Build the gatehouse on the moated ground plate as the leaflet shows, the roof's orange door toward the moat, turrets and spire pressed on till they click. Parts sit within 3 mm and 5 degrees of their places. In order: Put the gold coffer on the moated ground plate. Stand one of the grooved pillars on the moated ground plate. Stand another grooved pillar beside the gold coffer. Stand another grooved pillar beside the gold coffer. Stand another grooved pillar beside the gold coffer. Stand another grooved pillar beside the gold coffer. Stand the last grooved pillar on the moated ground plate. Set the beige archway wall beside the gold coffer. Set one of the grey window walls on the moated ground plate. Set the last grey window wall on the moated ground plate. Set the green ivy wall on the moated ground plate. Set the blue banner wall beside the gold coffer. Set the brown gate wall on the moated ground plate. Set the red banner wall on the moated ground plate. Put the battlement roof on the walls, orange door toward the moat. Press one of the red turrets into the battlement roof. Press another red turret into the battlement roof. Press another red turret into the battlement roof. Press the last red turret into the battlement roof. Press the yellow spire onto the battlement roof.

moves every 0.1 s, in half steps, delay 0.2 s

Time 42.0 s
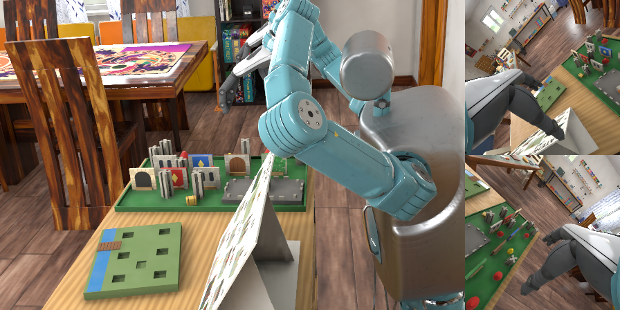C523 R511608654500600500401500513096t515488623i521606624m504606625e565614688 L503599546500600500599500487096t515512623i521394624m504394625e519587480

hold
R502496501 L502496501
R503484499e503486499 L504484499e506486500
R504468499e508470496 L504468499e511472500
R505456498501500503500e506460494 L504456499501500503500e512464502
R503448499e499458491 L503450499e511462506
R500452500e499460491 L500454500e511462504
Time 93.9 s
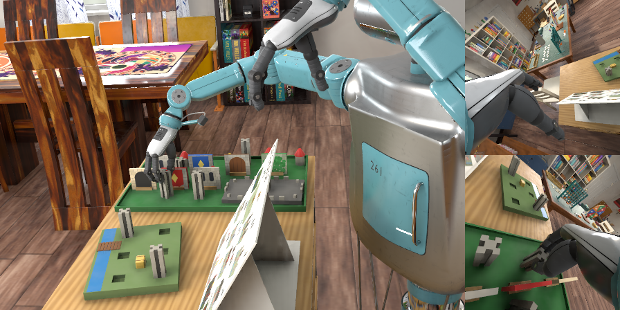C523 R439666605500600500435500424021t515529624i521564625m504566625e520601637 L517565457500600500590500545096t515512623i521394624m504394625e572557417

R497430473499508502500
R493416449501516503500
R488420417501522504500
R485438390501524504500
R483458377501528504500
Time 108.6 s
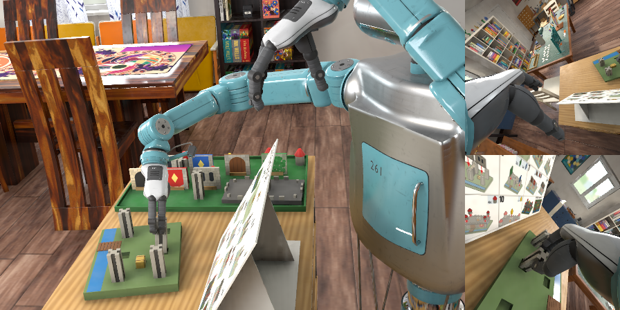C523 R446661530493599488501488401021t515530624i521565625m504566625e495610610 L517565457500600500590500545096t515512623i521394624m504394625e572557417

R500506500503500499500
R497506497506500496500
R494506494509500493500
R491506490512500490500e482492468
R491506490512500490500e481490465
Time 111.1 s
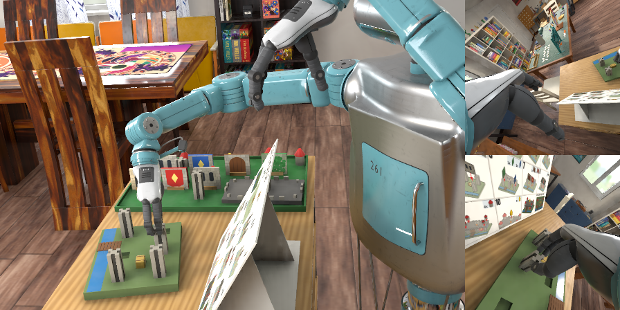C523 R445659529502600499501499400027t515527624i521568625m504569625e491608603 L517565456500600500590500545096t515512623i521394624m504394625e572557417

R529478619502506501500
R532494629502506501500
R532498629500508500500
R534502629500508500500
R532500629502506501500
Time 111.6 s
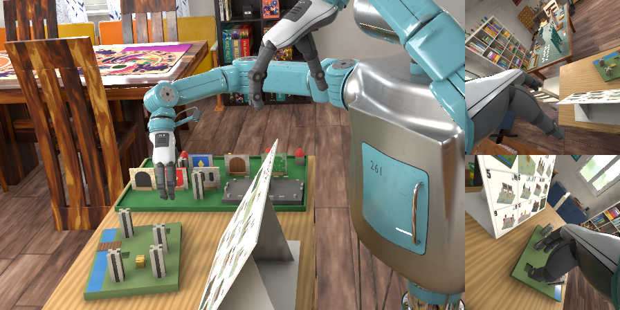C523 R452651558501600499495499400051t515514624i521579625m504580625e503603623 L517565457500600500590500545096t515512623i521394624m504394625e572557417

R531500626502506501500
R529502619500506500500
R525506601501504498500
R518512579503502499500
R509520546
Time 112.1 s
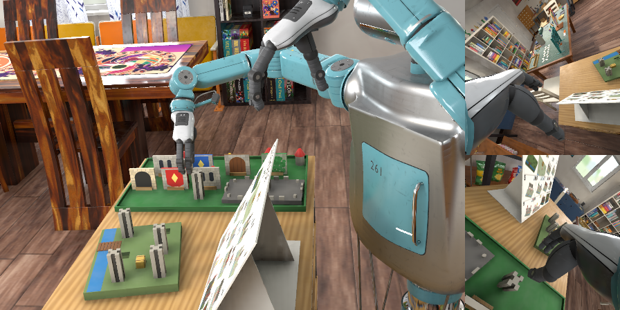C523 R460651592500600499489499401051t515514624i521579625m504580625e524598639 L517565457500600500590500545096t515512623i521394624m504394625e572557417

R504524518
R501520503
R500510500
R500504500
R500504500
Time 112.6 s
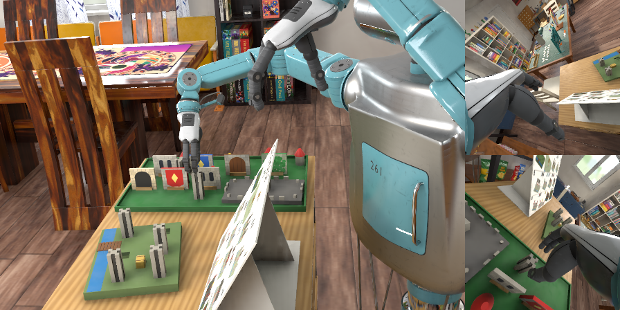C523 R462656600500600500489500401051t515514624i521579625m504580625e528596642 L517565457500600500590500545096t515512623i521394624m504394625e572557417

hold
hold
hold
R500520500t500507500i500494500m500495500
R500540500t500512500i500489500m500489500
R498546499t500513500i500488500m500488500
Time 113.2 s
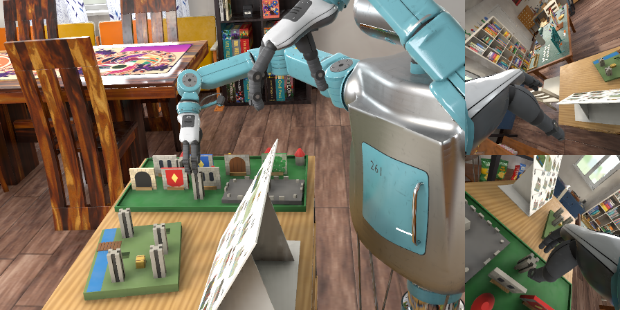C523 R462656600500600500489500401051t515514624i521579625m504580625e528596642 L517565457500600500590500545096t515512623i521394624m504394625e572557417

R498540499t500511500i500487500m500488500
R500526500t500510500m500489500
Rt500503500i500494500m500495500
Rt500502499i500498499m500501499
R500504500t500507497i499496498m500500498
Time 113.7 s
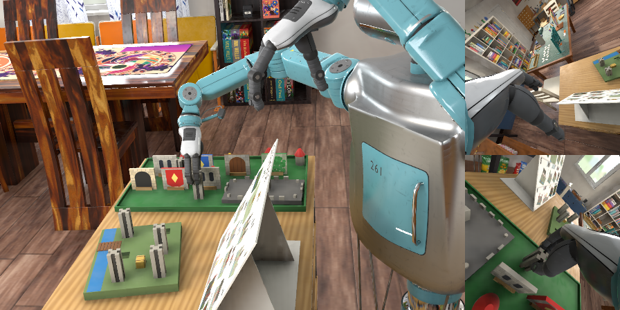C523 R461666600500600500489500401022t515528625i521564626m504565626e526598641 L517565457500600500590500545096t515512623i521394624m504394625e572557417

Rt501512496i499494497m500498498
hold
Ri500493498m500496499
hold
hold
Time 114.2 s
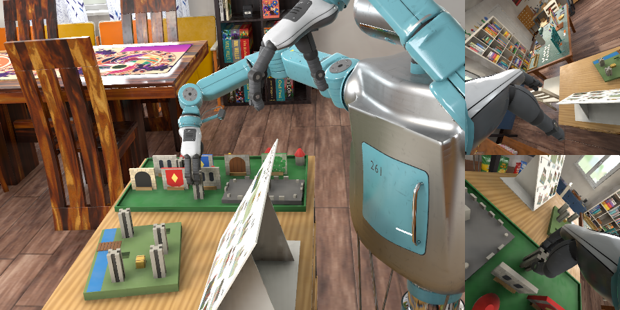C523 R461666600500600500489500401021t515529624i521564625m504565624e526598641 L517565457500600500590500545096t515512623i521394624m504394625e572557417

R500480500500502500500
R497456497500506500500
R482428485499518502500e512498507
R465412468499530504500
R444416443501542504500
R429434425501552504500
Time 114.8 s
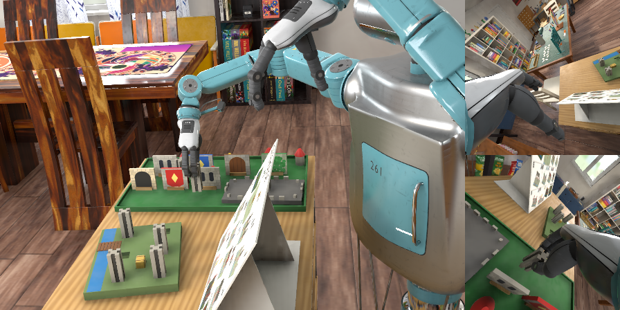C523 R460658599499600500482500402021t515529624i521564625m504565625e528597641 L517565457500600500590500545096t515512623i521394624m504394625e572557417

R423452413500556506500
R425468407499558508500
R434480401499558508500e435510457
R439488397499558508500e432506448
R445494393499558508500
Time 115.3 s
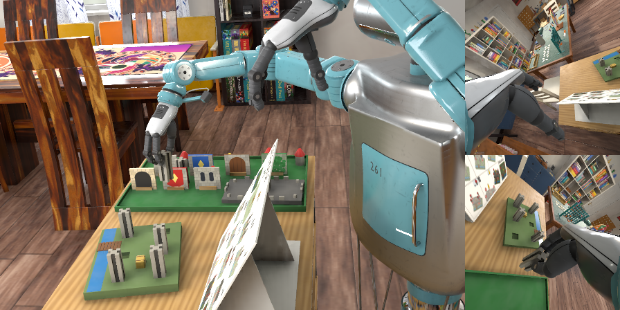C523 R442641579495600502440499420021t515529624i521564625m504565625e517599636 L517565457500600500590500545096t515512623i521394624m504394625e572557417

R453502389499558508500
R458510382501558509500
R463518378502558507500
R473534380502554507500
R482552391502546507500e449520375
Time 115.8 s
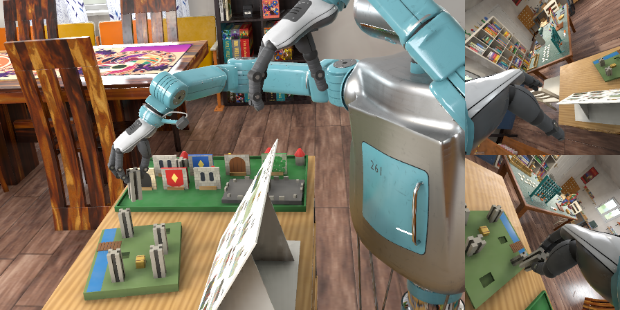C523 R428640550491599506408494462021t515529624i521564625m504565625e497602616 L517565457500600500590500545096t515512623i521394624m504394625e572557417

R490566422501534504500e470522406
R495570456501522504500
R500562483501510503500
R501542496
R500522500
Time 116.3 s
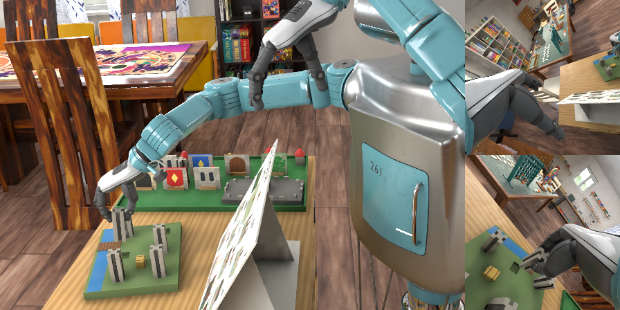C523 R423653526489599509401489498021t515529624i521564625m504565625e486608588 L517565456500600500590500545096t515512623i521394624m504394625e572557417

R500508500500500500500
R500504500
R500506500
hold
R500502500
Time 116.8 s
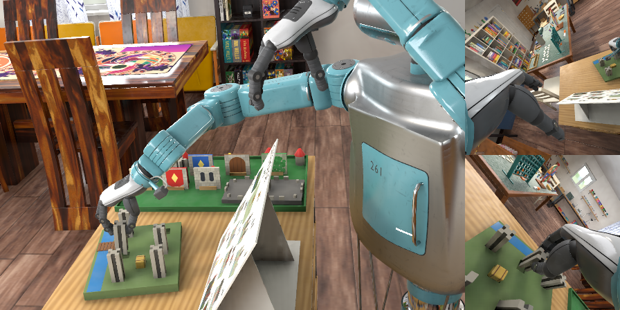C523 R423659525489599510401489499021t515529624i521564625m504565625e486611587 L517565457500600500590500545096t515512623i521394624m504394625e572557417

hold
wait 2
R501502503
R501506503501500503500
R501508503
R502508501
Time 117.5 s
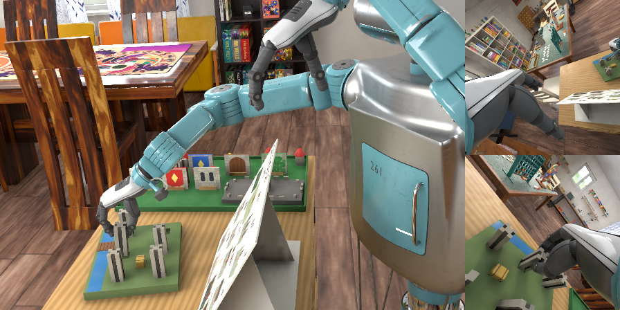C523 R423660526489599510401489499021t515529624i521564625m504565625e486611587 L517565457500600500590500545096t515512623i521394624m504394625e572557417

R503506499
R504504495
R503504497
R500506500499500497500
R497506503496500494500
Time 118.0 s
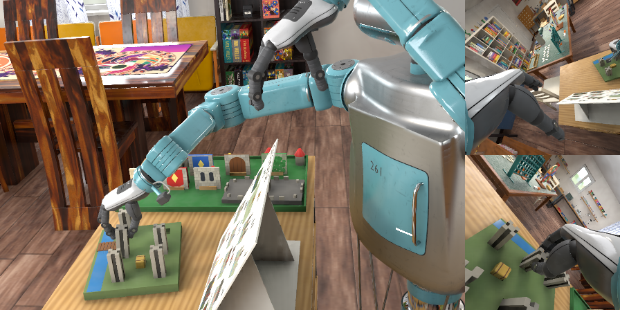C523 R424662525488599510401488499021t515529624i521564625m504565625e486612587 L517565457500600500590500545096t515512623i521394624m504394625e572557417

R494506506493500491500
R493506508491500490500
R490506509490500488500
R491506507489500490500
R496506505494500494500
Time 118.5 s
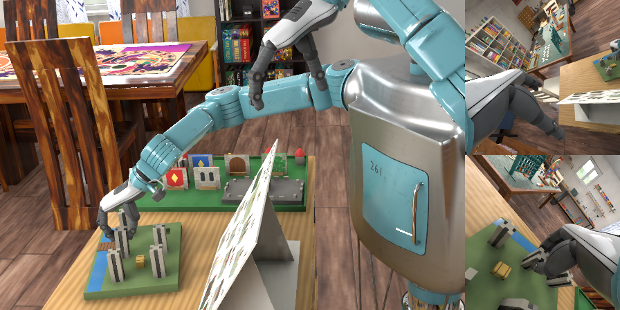C523 R423664526495600505400495500021t515529624i521564625m504565625e487613588 L517565457500600500590500545096t515512623i521394624m504394625e572557417

R499506502
R500504500
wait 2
Rt500507499i500495499m500497500
R500502500t500502500i500499500m500499500
R500500500t500499500i500501500m500501500
R500498500t500499500i500501500m500502500
R500482500t500498500i500502500m500502500
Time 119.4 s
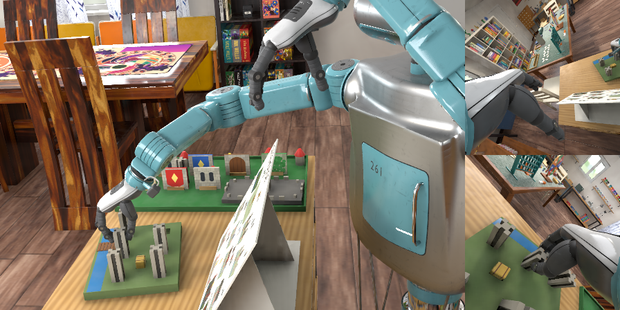C523 R422665527499600501400499500022t515528624i521564625m504565625e487613589 L517565457500600500590500545096t515512623i521394624m504394625e572557417

R501462504t500498500i500503500m500503500
R509444529498506499500t500494500i500508500m500506500
R516438561496514499500t500492500i500509500m500508500e512468555
R525452596494522498500i500507500e526474582
R532476618494528498500t500496500i500504500e538482595
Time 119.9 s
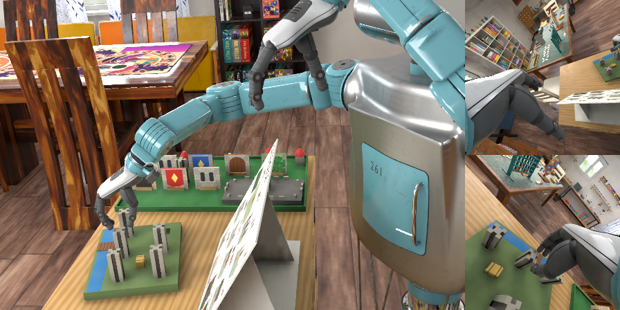C523 R423656531499600500400499503033t515523624i521570625m504571625e487611592 L517565456500600500590500545096t515512623i521394624m504394625e572557417

R537494628493534495500
R535500632493536495500m500501500
R535500632493538495500t500499500
R535500632491540495500
R535502632491540495500
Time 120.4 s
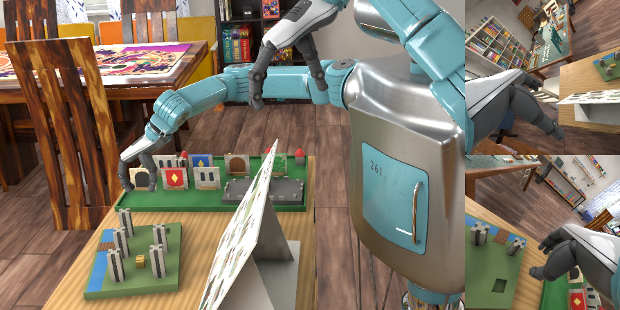C523 R432651564500600494405502532043t515518624i521576625m504576625e498606616 L517565457500600500590500545096t515512623i521394624m504394625e572557417

R536502630491540495500
R536500630493538495500
R536500630493536495500
R533500625493532495500
R532502616495528496500
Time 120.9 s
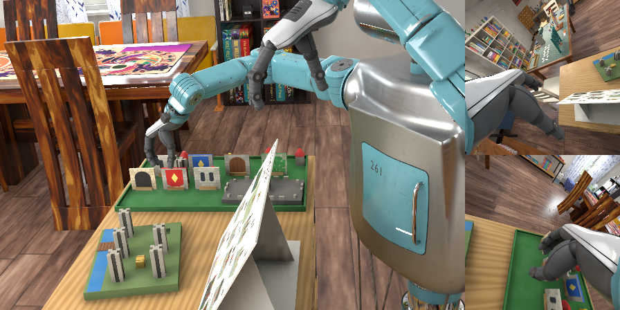C523 R441651599500599486423509563044t515517624i521576625m504576625e516600635 L517565457500600500590500545096t515512623i521394624m504394625e572557417

R527506597496520499500
R521512576498512499500e537492516
R512520543500506500500e520504509
R503522516e506504502
R499516502500500500500
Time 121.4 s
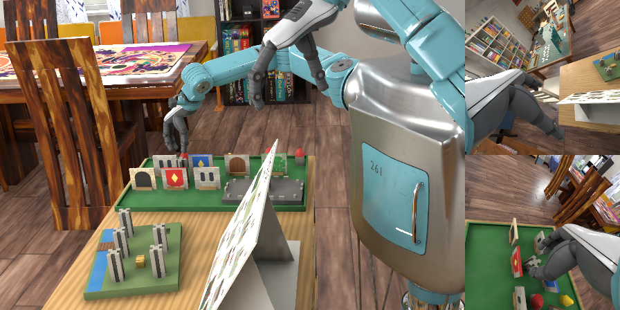C523 R448653625499598482437514576044t515517624i521576625m504576625e532595643 L517565457500600500590500545096t515512623i521394624m504394625e572557417

R501512498
R499504497
R500504500
R500502500
hold
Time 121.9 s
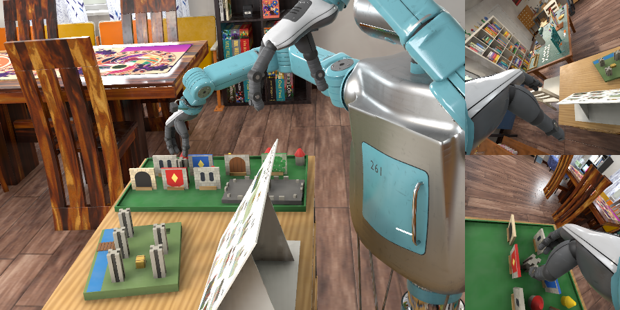C523 R448656625499598481437514576044t515517624i521576625m504576625e532595643 L517565457500600500590500545096t515512623i521394624m504394625e572557417

hold
R503520499
R506538500
R504544501
R502542501
R500526500
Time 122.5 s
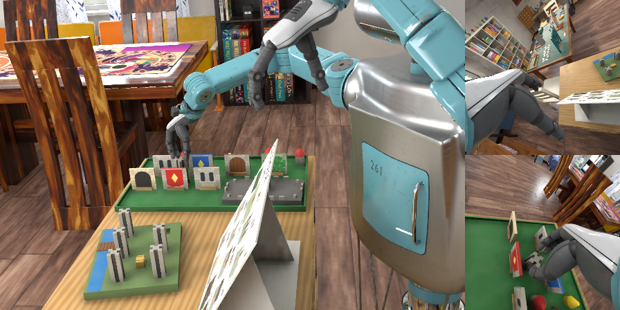C523 R449660625499598482437514576044t515517624i521576625m504576625e532595643 L517565457500600500590500545096t515512623i521394624m504394625e572557417

R500510500
hold
hold
Rt500503500i500497500m500497500
Rt500508500i500491500m500492500
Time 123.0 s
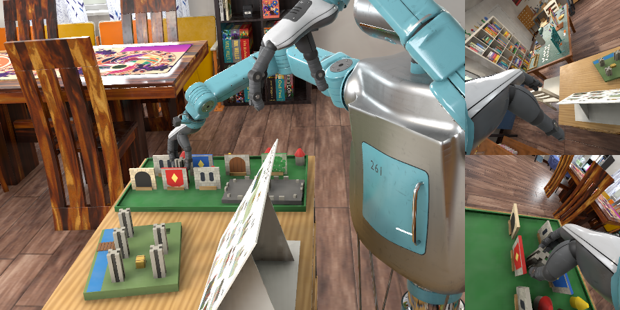C523 R449666625499598482437514576044t515517624i521576625m504576625e531596643 L517565457500600500590500545096t515512623i521394624m504394625e572557417

R499500502t500512500i500488500m500488500
Rt500511500i500488500m500488500
Rt500510500i500494500m500495500
Rt501500500i500499500m500500499
Rt501505498i499497498m500499498
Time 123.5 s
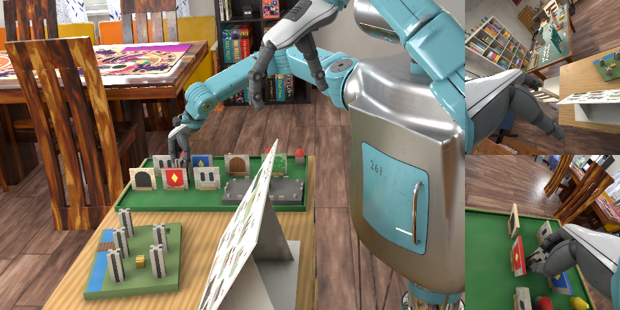C523 R449666625499598482437514576023t515527625i521565626m504565626e531596643 L517565457500600500590500545096t515512623i521394624m504394625e572557417

Rt501509497i499494498m501497499
Rt501511497i500493498m501496499
Ri500492498m500495499
hold
Rt500511497
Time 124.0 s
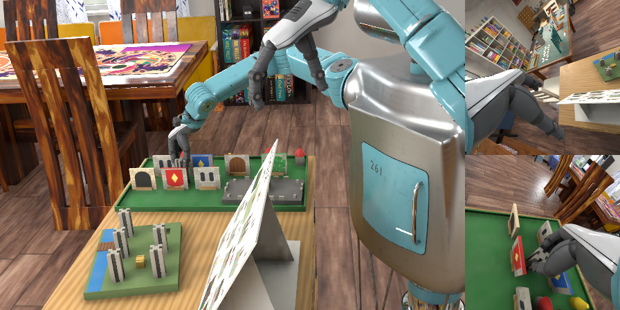C523 R449666625499598482437514576021t515528624i521564625m504565625e531596643 L517565457500600500590500545096t515512623i521394624m504394625e572557417

hold
R500496500
R500480500
R501456498
R501424498
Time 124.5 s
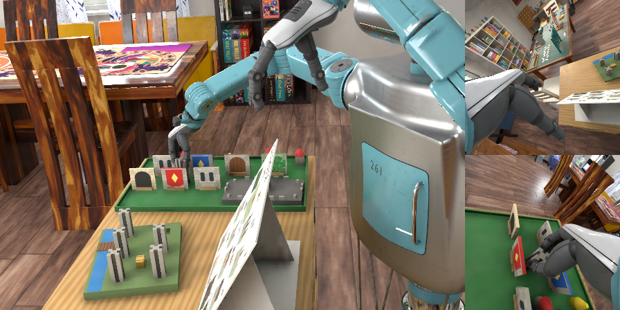C523 R449666625499598482437514576021t515528624i521563625m504565625e531596643 L517565457500600500590500545096t515512623i521394624m504394625e572557417

R500402489500498500500
R497410450502486501500
R494434406506472502500
R489464377508462503500
R488484368508458503500
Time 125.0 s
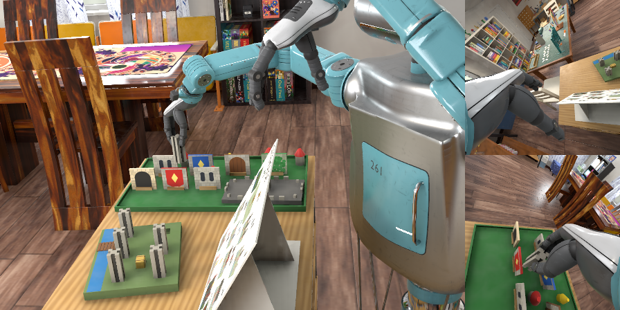C523 R449645618499598483432512572021t515528624i521563625m504565625e532594643 L517565457500600500590500545096t515512623i521394624m504394625e572557417

R490496364508454503500
R491500365509450505500
R491504365509450505500
R491508365507450505500
R490518369507454505500e437518445
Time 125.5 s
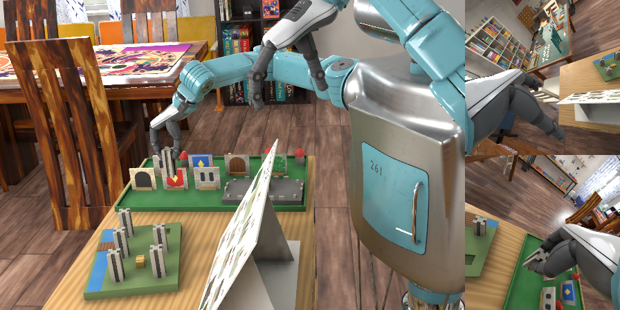C523 R446642583501600491408504538021t515528624i521563625m504565625e517599636 L517565457500600500590500545096t515512623i521394624m504394625e572557417

R491530378507458505500
R492548404505468504500
R496564435503478503500
R499560468501488503500
R500546489
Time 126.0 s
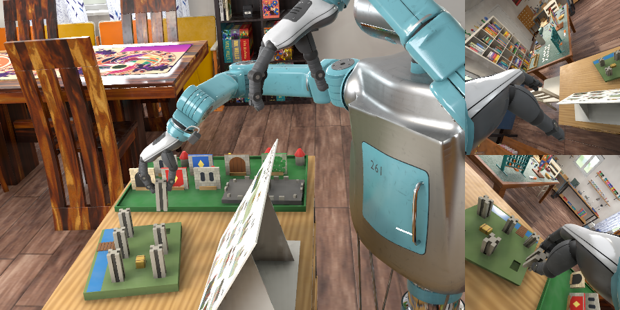C523 R444650552500600498400500502021t515528624i521563625m504565625e501605620 L517565456500600500590500545096t515512623i521394624m504394625e572557417

R500528500
R499514502
R499506502
R500504500
R500504500
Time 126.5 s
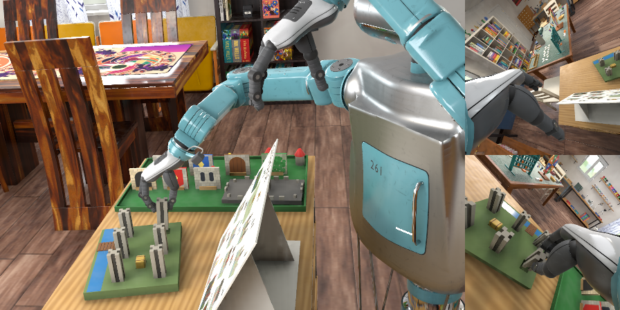C523 R444659550499600498400499499021t515528624i521563625m504565625e500609618 L517565457500600500590500545096t515512623i521394624m504394625e572557417

hold
hold
R500500500
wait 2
R502502501
R504506501502500501500
R502508501
R501508498501498503500
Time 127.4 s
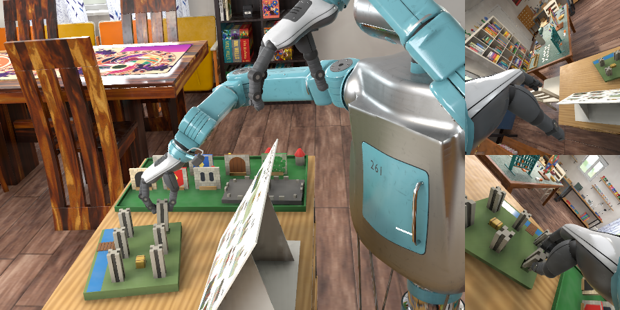C523 R444660550499600498400499499021t515528624i521563625m504565625e500610618 L517565457500600500590500545096t515512623i521394624m504394625e572557417

R501506498
R505502498500500500500
R505502498
R501506498497500497500
R497508503494500494500
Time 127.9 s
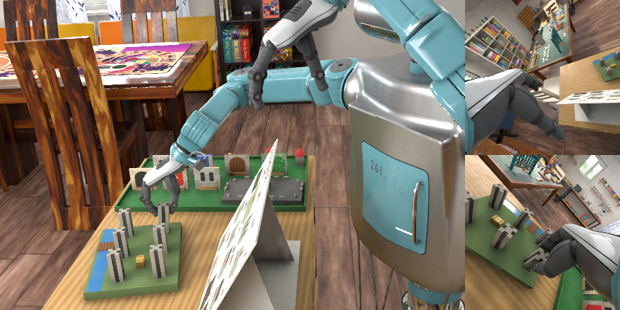C523 R445662549498600499400498498021t515528624i521563625m504565625e500610618 L517565457500600500590500545096t515512623i521394624m504394625e572557417

R493510508493500491500
R491508507491500490500
R491506507490500488500
R493506508491500488500
R496506505494500494500
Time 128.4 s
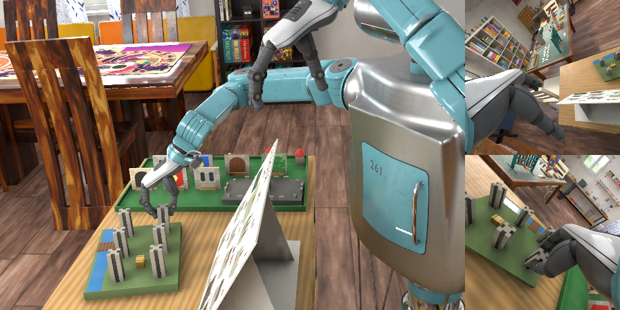C523 R444664550504600494400504498021t515528624i521563625m504565625e501610619 L517565457500600500590500545096t515512623i521394624m504394625e572557417

R497506501
hold
hold
R500504500
hold
